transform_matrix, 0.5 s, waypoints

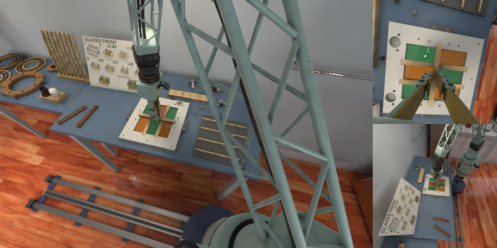R 515 514 910, -10 1 -99, -99 0 10, 17. Base. Camera 49 227 1582, 55 14 -82, 24 -97 0
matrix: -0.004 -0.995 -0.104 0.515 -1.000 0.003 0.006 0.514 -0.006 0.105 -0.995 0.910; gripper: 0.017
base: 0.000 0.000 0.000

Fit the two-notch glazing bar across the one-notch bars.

matrix: -0.004 -0.995 -0.102 0.515 -1.000 0.004 -0.002 0.513 0.003 0.102 -0.995 0.904; gripper: 0.010
